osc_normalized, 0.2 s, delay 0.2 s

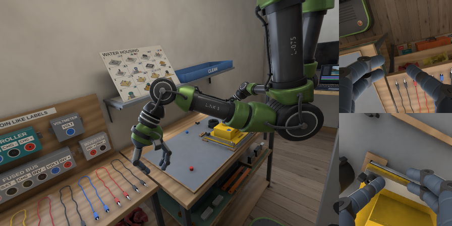R 474 -340 73, 8 4 -100, -86 -50 -9, 31, tips 0 -24 145, 12 24 146, -12 24 146. L 298 457 264, -1 1 -100, 33 94 1, 32, tips 0 25 145, 12 -24 147, -12 -24 147. Base. Camera -73 655 586, 74 -58 -35, -65 -74 -16

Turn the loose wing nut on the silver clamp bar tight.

[0.068, 0.037, 0.004, 0.000, 0.000, 0.000, 0.52, 0.000, 0.000, 0.000, 0.000, 0.000, 0.000, 0.000, 0.000, 0.000, 0.000, 0.000, 0.000, 0.000, 0.000, 0.000, 0.50, 0.000, 0.000, 0.000, 0.000, 0.000, 0.000, 0.000, 0.000, 0.000, 0.000, 0.000, 0.000]
